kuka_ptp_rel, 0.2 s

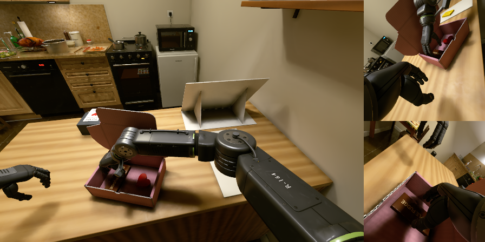R joints 77 -5 -92 73 74 -48 5, 458 228 896, 0 0 -100, 24 97 0, 55, tips 13 6 105, 17 73 106, 4 74 105, -10 73 102, -23 75 92. L joints 86 107 -93 121 104 -50 -28, 372 407 965, 0 -1 -100, -82 57 0, 30, tips 12 -18 104, 18 -61 106, 3 -61 105, -10 -61 103, -23 -63 91. Torso joints 714. Base. Head -4 39. Camera 138 -3 1395, 77 -5 -63, -7 -100 0

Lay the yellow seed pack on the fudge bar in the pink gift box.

R: PTP_REL {A1 2.22, A2 0.16, A3 1.91, A4 1.58, A5 1.03, A6 -2.51, A7 1.04}
R: GRIP(54.4)
L: GRIP(30.2)
